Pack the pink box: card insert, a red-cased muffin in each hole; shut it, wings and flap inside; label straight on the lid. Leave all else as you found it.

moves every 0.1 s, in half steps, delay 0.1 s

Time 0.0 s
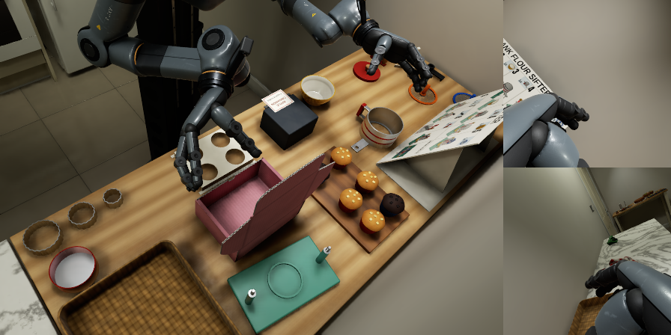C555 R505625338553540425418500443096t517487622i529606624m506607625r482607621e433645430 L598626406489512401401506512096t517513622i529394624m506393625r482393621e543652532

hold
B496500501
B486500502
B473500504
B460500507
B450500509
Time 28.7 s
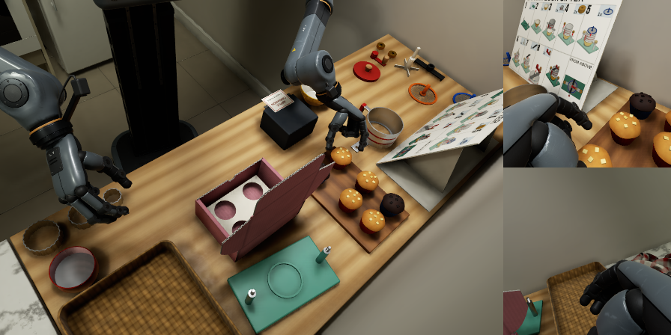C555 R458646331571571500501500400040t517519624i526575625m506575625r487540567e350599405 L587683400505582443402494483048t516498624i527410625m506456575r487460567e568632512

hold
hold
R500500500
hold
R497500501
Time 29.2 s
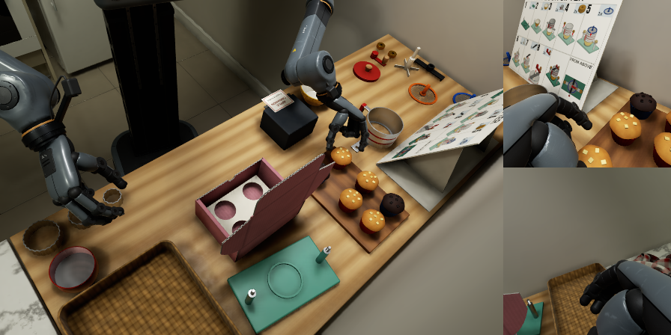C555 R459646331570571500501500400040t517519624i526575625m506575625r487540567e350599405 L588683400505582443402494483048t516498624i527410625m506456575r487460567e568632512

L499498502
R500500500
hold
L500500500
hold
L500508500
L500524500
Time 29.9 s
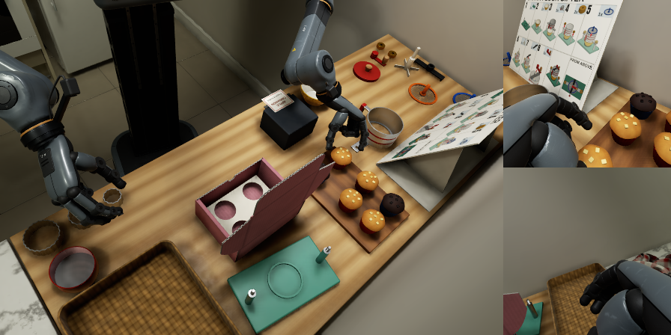C555 R458646331570571500501500400040t517519624i526575625m506575625r487540567e350599405 L588683400505582443402494483048t516498624i527410625m506456575r487460567e568632512

L500534500e495510497
L500534500e496510495
L500528500
L499526502
L500518500
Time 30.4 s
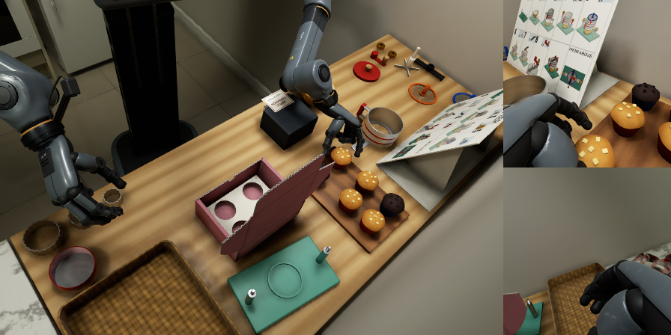C555 R458646331570571500500500400040t517519624i526575625m506575625r487540567e350599405 L588692400504582443402494483048t516498624i527410625m506456575r487460567e567635511

hold
hold
hold
Lt501497500i500504500
Lt501492500i499509500
Lt500491500i499510500
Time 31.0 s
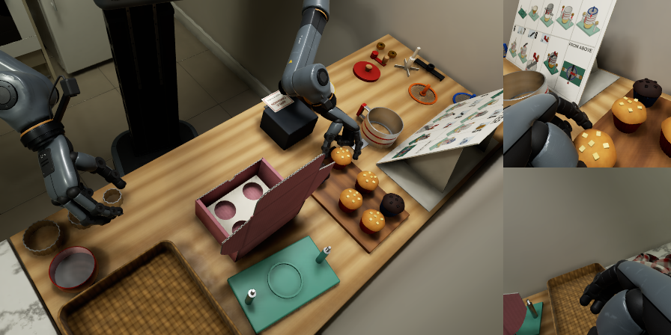C555 R458646331570571500500500400040t517519624i526575625m506575625r487540567e350599405 L588693400504582443402494483043t517495624i527414625m506456575r487460567e567636511

Lt500491500i499510500
Lt500492500i500504500
Lt500503500i500501500
Lt501501499i500503499m500500498r500500498
Li500504499m500500497r500500497
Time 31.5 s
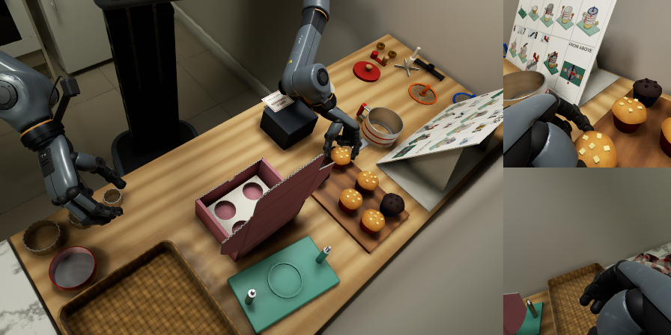C555 R458646331570571500501500400040t517519624i526575625m506575625r487540567e350599405 L588693400504582443402494483036t517491624i526421625m506456574r487460566e567636511

Lt500497500i499505500r500500497
Lt500495500i500504500m500500497r500500497
Li500504500m500500497
Lr500499498
Li500504499m500500498
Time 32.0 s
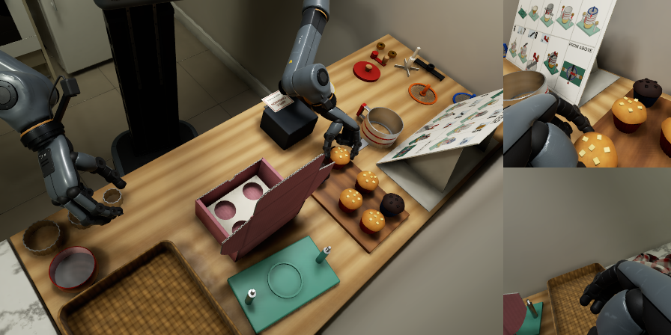C555 R458646331570571500501500400040t517519624i526575625m506575625r487540567e350599405 L588693400504582443402494483034t516490624i526423625m506456570r487459562e567636511

hold
hold
L502500501
hold
hold
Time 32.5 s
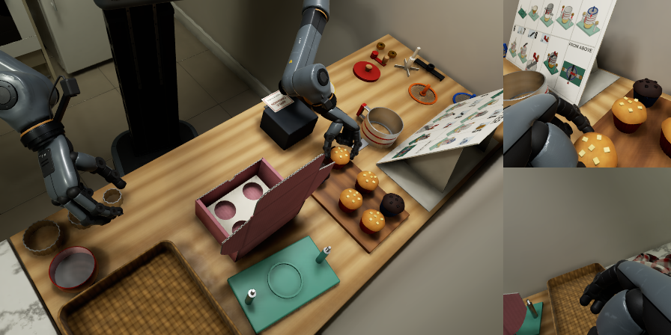C555 R458646331570571500501500400040t517519624i526575625m506575625r487540567e350599405 L588693400504582443402494483034t516490624i526423625m506456569r487459562e567636511

hold
L500468500
L500434500
L497418498e517462504
L488418492e515466495
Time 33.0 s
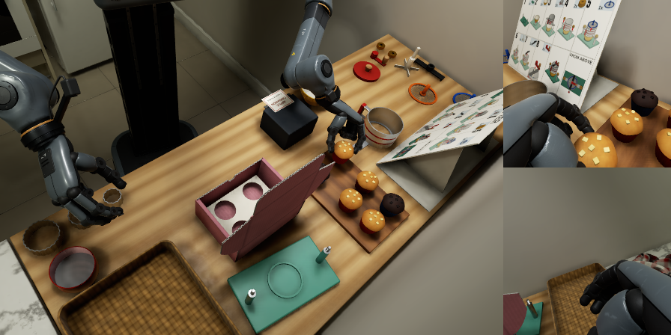C555 R458646331570571500501500400040t517519624i526575625m506575625r487540567e350599405 L588682400505582443402494483033t516490624i526424624m506456569r487459562e569631512

L469432475e508488474
L446454455500502500500e499512451
L430480442e489530433
L423496435500502500500e482536426
L420504436500502500500e476534420
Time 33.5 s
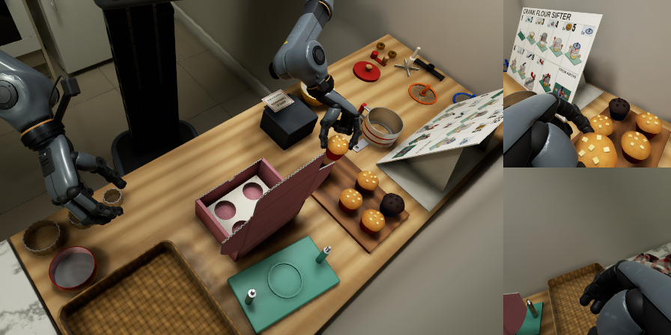C555 R458646331570571500500500400040t517519624i526575625m506575625r487540567e350599405 L573672388504582443401493484033t516489624i526424624m506456569r487459562e568634499

L420502436500504500500
L420502436
L421502434500502500500
L420504436500502500500e461514422
L422504437500504500500t501496500i500503500e459506423
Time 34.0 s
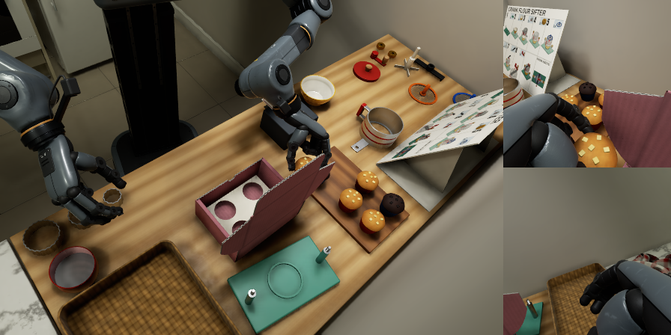C555 R458646331570571500500500400040t517519624i526575625m506575625r487540567e350599405 L550673368502582443401494487033t516489624i526424624m506456569r487459562e558641477

L422502437e454504424
L422502437e447504427
L420502436497502501500e443500429
L420504436500504500500e441494433
L425504439500504500500e439490436
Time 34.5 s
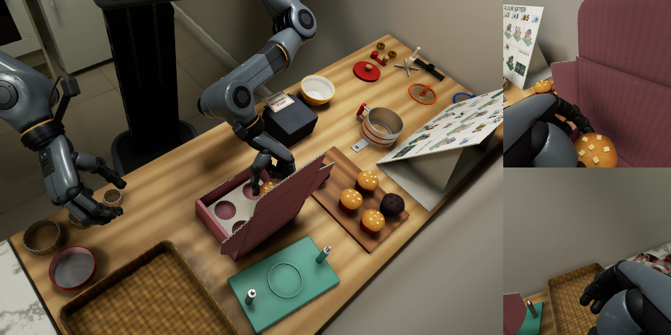C555 R458646331570571500500500400040t517519624i526575625m506575625r487540567e350599405 L531674352501582443401494489032t517489624i526424625m506456569r487459562e544641457

L431502445e441488444
L457500467t500496500i500504500
hold
L502500501
hold
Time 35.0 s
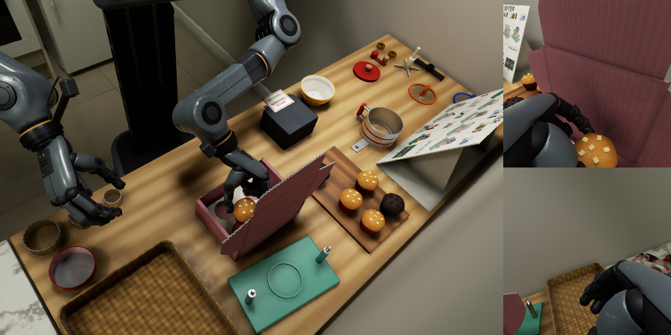C555 R458646331570571500500500400040t517519624i526575625m506575625r487540567e350599405 L521674344501582443401494489032t516489624i526424625m506456569r487459561e535639449

L502502501
L504520498
L505538496
L504550498
L504554501
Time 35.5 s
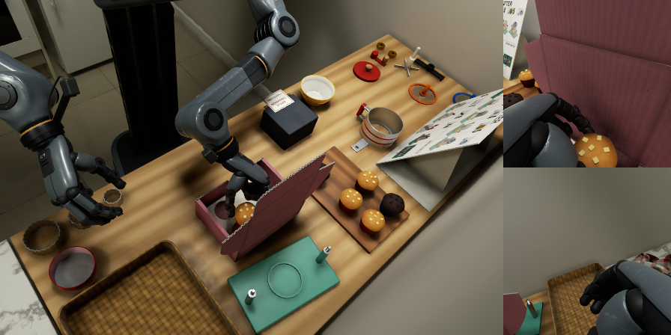C555 R458646331570571500501500400040t517519624i526575625m506575625r487540567e350599405 L522681344501582443401494490032t516488624i526424625m506456569r487459561e534641450

L502550501
L500544500
L500536500
L500528500e497502501
L499524502
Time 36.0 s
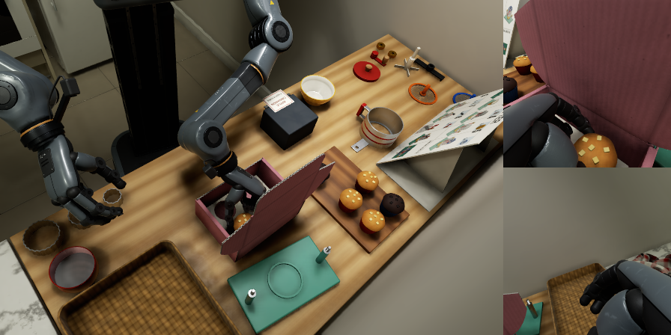C555 R458646331570571500500500400040t517519624i526575625m506575625r487540567e350599405 L522693344501582443401494490031t516488624i526425625m506456569r487459561e531644451

L502520501t500497500i500503500
L499512502t500499500i500501500
Lt500501500i500499500
L500500500t500502500i500499500
Lt500503500i500498500
